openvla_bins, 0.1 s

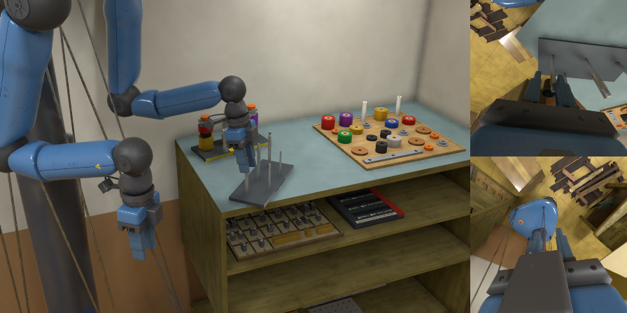R -196 198 1127, 1 89 46, -35 43 -83, 30. L 35 26 1482, 19 91 36, 49 -41 77, 30. Base. Camera 808, -1 -89 -46

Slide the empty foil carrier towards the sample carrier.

128 128 128 128 128 128 82 128 128 128 128 128 128 82 128 128 128
